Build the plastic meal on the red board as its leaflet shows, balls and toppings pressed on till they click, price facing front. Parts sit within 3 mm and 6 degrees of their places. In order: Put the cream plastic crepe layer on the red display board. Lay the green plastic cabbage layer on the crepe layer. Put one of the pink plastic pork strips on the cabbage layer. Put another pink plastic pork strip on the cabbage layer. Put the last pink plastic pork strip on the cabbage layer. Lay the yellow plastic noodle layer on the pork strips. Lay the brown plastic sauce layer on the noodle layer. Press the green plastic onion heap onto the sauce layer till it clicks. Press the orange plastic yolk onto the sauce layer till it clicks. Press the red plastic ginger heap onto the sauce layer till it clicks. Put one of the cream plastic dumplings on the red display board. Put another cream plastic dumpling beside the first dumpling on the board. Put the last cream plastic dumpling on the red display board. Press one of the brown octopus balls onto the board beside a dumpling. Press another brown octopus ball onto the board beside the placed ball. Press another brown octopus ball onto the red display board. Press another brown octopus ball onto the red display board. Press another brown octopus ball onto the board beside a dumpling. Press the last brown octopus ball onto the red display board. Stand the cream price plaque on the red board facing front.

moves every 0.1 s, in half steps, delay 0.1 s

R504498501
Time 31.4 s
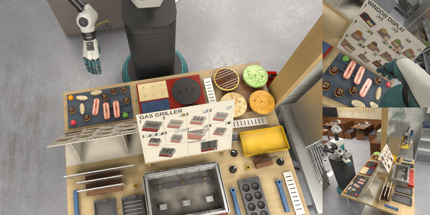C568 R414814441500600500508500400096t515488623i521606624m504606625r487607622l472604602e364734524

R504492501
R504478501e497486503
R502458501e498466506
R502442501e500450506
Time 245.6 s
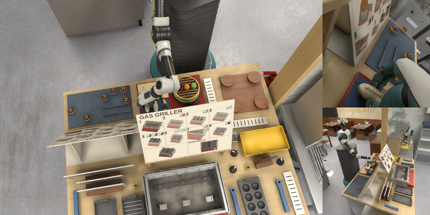C568 R472870402500600500402500482021t515528624i523564625m506564625r490543556l478542551e493821488

hold
R501502504501498498500
R501508504501496498500t500515496
R499510504
R499510502
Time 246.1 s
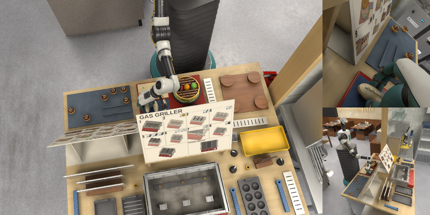C568 R472872403501600501402501481021t514528624i523564625m506564625r490543556l478542551e492822489

R501508502
R501508502
R501504502
hold
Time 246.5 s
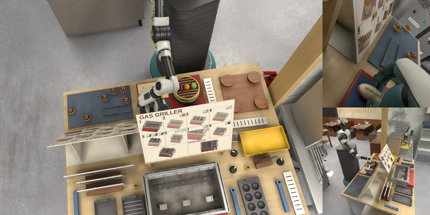C568 R472874403501600501402501481021t514528624i523564625m506564625r490543556l478542551e493822488

hold
Rt501511498i500494499m500494498
Rt500504499i500498499m500498499
Rt500499500i500501500m500501500
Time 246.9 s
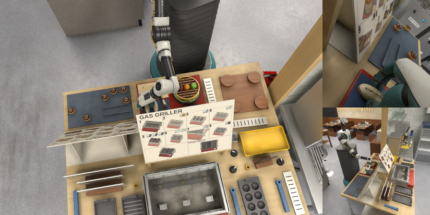C568 R472874403501600501402501481022t514527625i524564625m506564625r490543556l478542551e493822488

Rt500497500i499503500m500503500
Rt500495500i500505500m500505500
Ri500506500m500505500r500498503l501498502
Rt501498500i500505500r500499503l501497503
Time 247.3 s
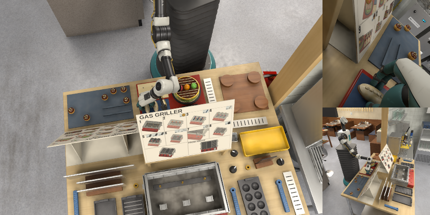C568 R472874403501600501402501481032t514522625i523569625m506569625r490543557l478541551e493822489

Rt501500500i500504500r500498506l501498506
R499494504t501501500r500499504
R499486504l500500503
R499476502i501499500r500500502l500500502
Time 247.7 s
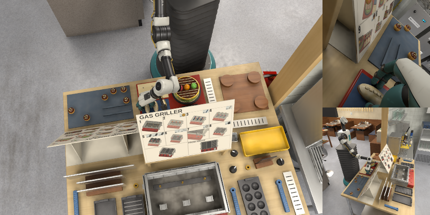C568 R472874403501600501402501481034t515523625i523573625m506571625r490541563l479539557e493822489

R501458502i500498500r500500502
R500448508i500498500r500500502l500500502
R497452528r500500502
R494468546
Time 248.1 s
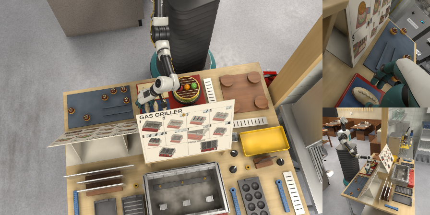C568 R472866404501600500402501481033t515523625i524571625m506571625r490541565l478539559e490823490

R496484538r500499501l501500500
hold
R501496502
hold
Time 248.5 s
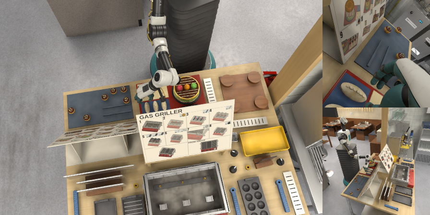C568 R471864409501600500402501481033t515523625i524571625m506571625r490540566l479539559e488826494

hold
R479496509t500495500i500504500m500505500
R454494519
R429494527500502500500
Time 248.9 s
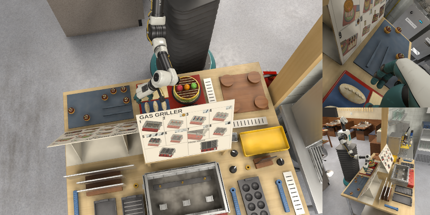C568 R467864410501600501402501481040t515519625i524574625m506575625r490540566l479539559e483826495

R418494528m500501500
R416494529499502502500i500501500
R420494528499502502500
R434494524
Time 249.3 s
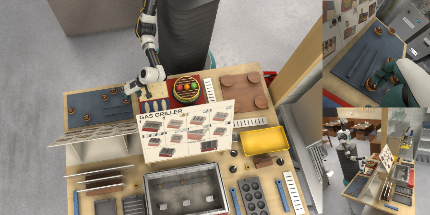C568 R450864415501600500402501482043t515518625i524575625m506576625r490540566l479539559e468826500

R452494516499502502500
R477496510
hold
hold
